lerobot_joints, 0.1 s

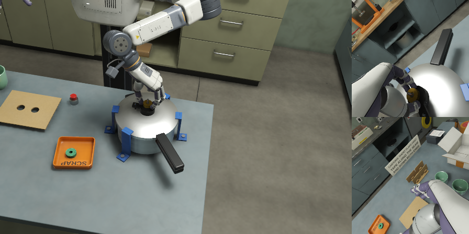R joints 108 57 -66 132 -105 99 -26, 483 -177 1154, 57 59 -58, 50 -80 -33, 96, tips 15 -12 123, 21 106 124, 4 106 125, -13 107 122, -28 104 102. L joints 114 35 -116 91 84 -105 135, 579 278 957, 0 0 -100, -8 -100 0, 24, tips 15 -27 124, 24 -65 126, 6 -66 125, -10 -40 65, -21 -40 59. Torso joints 599. Camera 1412 413 1777, -69 -3 -72, -14 99 9
{"right_j1.pos": 107.7, "right_j2.pos": 57.1, "right_j3.pos": -66.5, "right_j4.pos": 131.6, "right_j5.pos": -104.6, "right_j6.pos": 99.1, "right_j7.pos": -25.6, "right_grip.pos": 100, "right_thumb_x.pos": 14.9, "right_thumb_y.pos": -12.0, "right_thumb_z.pos": 123.1, "right_index_x.pos": 21.1, "right_index_y.pos": 105.6, "right_index_z.pos": 124.2, "right_middle_x.pos": 3.9, "right_middle_y.pos": 106.3, "right_middle_z.pos": 125.3, "right_ring_x.pos": -12.5, "right_ring_y.pos": 106.7, "right_ring_z.pos": 121.6, "right_little_x.pos": -28.1, "right_little_y.pos": 104.4, "right_little_z.pos": 102.2, "left_j1.pos": 113.7, "left_j2.pos": 34.9, "left_j3.pos": -115.6, "left_j4.pos": 91.2, "left_j5.pos": 83.6, "left_j6.pos": -105.3, "left_j7.pos": 134.7, "left_grip.pos": 25, "left_thumb_x.pos": 15.2, "left_thumb_y.pos": -26.7, "left_thumb_z.pos": 124.4, "left_index_x.pos": 23.7, "left_index_y.pos": -65.0, "left_index_z.pos": 125.6, "left_middle_x.pos": 6.3, "left_middle_y.pos": -65.9, "left_middle_z.pos": 125.1, "left_ring_x.pos": -10.1, "left_ring_y.pos": -40.1, "left_ring_z.pos": 65.3, "left_little_x.pos": -21.4, "left_little_y.pos": -39.5, "left_little_z.pos": 58.9, "t1.pos": 599.1}

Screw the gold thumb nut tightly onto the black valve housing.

{"right_j1.pos": 107.8, "right_j2.pos": 56.9, "right_j3.pos": -66.5, "right_j4.pos": 131.6, "right_j5.pos": -104.6, "right_j6.pos": 99.2, "right_j7.pos": -25.4, "right_grip.pos": 100, "right_thumb_x.pos": 14.9, "right_thumb_y.pos": -12.0, "right_thumb_z.pos": 123.1, "right_index_x.pos": 21.1, "right_index_y.pos": 105.6, "right_index_z.pos": 124.2, "right_middle_x.pos": 3.9, "right_middle_y.pos": 106.3, "right_middle_z.pos": 125.3, "right_ring_x.pos": -12.6, "right_ring_y.pos": 106.7, "right_ring_z.pos": 121.6, "right_little_x.pos": -28.1, "right_little_y.pos": 104.4, "right_little_z.pos": 102.2, "left_j1.pos": 116.0, "left_j2.pos": 41.1, "left_j3.pos": -116.3, "left_j4.pos": 100.9, "left_j5.pos": 75.0, "left_j6.pos": -95.6, "left_j7.pos": 118.0, "left_grip.pos": 8, "left_thumb_x.pos": 16.2, "left_thumb_y.pos": -44.7, "left_thumb_z.pos": 119.4, "left_index_x.pos": 22.7, "left_index_y.pos": -57.1, "left_index_z.pos": 122.6, "left_middle_x.pos": 5.6, "left_middle_y.pos": -59.6, "left_middle_z.pos": 122.4, "left_ring_x.pos": -10.1, "left_ring_y.pos": -39.9, "left_ring_z.pos": 62.7, "left_little_x.pos": -21.3, "left_little_y.pos": -39.5, "left_little_z.pos": 56.0, "t1.pos": 599.6}
